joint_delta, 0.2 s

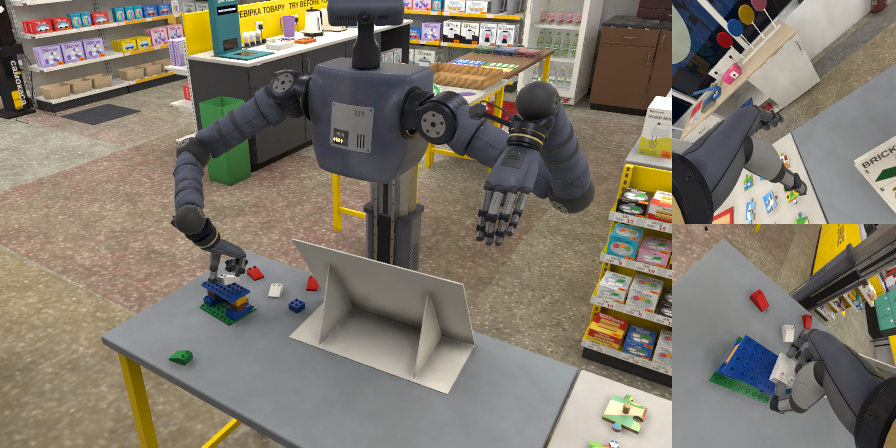R joints 47 46 -70 96 89 -91 -126, 398 -211 92, 16 11 -98, -97 20 -13, 26, tips 16 19 107, 16 76 108, 6 45 63, -10 43 56, -22 42 51. L joints -3 67 48 119 77 -103 12, 381 477 443, 0 0 -100, -100 0 0, 96, tips 15 12 123, 21 -106 124, 4 -106 125, -13 -107 122, -28 -104 102. Torso joints 778. Base. Camera 1286 760 907, -73 -51 -45, -56 83 -2

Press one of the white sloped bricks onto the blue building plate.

R504490487503480488470485t500512497i502486495m500500500r500499500l500500500 B500500500
